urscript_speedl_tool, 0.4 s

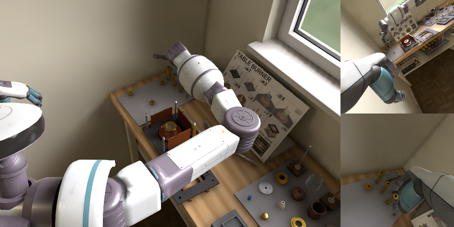R 50 988 1117, 0 100 0, 38 0 93, 33, tips 21 31 153, 34 85 154, 9 85 154. L -544 843 754, 0 100 1, -87 0 -48, 58, tips 21 -19 153, 30 -97 154, 6 -97 155. Base. Camera 1100, 0 75 66, 100 0 0

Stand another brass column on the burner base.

speedl(in_tool([-0.001, -0.001, 0.026, 0.00, 0.00, 0.00]), a=5) # right
rq_move(184) # right
set_thumb([0.000, 0.000, 0.000]) # right
set_index([0.000, 0.000, 0.000]) # right
set_middle([0.000, 0.000, 0.000]) # right
speedl(in_tool([0.000, 0.000, 0.000, 0.00, 0.00, 0.00]), a=5) # left
rq_move(131) # left
set_thumb([0.000, 0.000, 0.000]) # left
set_index([0.000, 0.000, 0.000]) # left
set_middle([0.000, 0.000, 0.000]) # left
set_base([0.000, 0.000, 0.000])
